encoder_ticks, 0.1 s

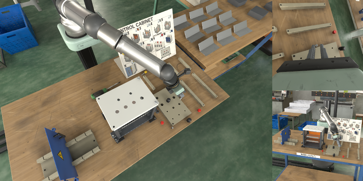R joints -3 73 40 52 -28 34 -56, 776 328 67, 35 44 -83, 94 -19 30, 17. Torso joints 592. Base. Camera 935 -81 750, -40 26 -88, 52 86 2
2012,2874,2505,2644,1734,2438,1411,17,592,0,0,2048

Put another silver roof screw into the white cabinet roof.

2009,2882,2504,2637,1733,2436,1409,17,592,0,0,2048
